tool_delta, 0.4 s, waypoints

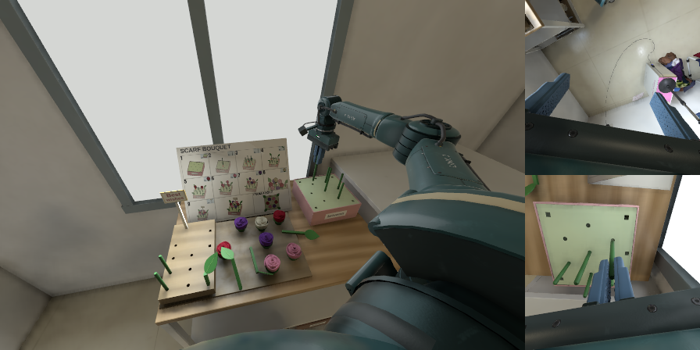R 217 392 616, 0 100 0, -47 0 88, 7. L -413 234 -88, 1 100 0, -44 1 -90, 110. Base. Head -36 37. Camera 593, 0 60 80, 100 0 0

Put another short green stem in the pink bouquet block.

R496500515500500500493 L500500500 B500500500
